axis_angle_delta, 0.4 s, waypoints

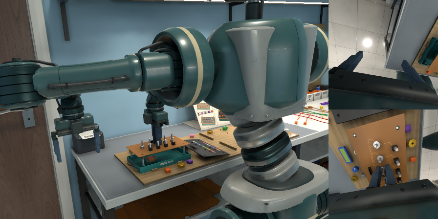R 392 112 87, -1 1 -100, -100 0 1, 15. L 360 407 123, 0 -1 -100, 0 -100 1, 110. Base. Camera -488 539 448, 86 -45 -24, -48 -88 -6

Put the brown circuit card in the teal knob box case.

right position: 0.0 0.0 -0.7; gripper: 0.0
left position: 0.0 0.0 0.0
base: 0.0 0.0 0.0
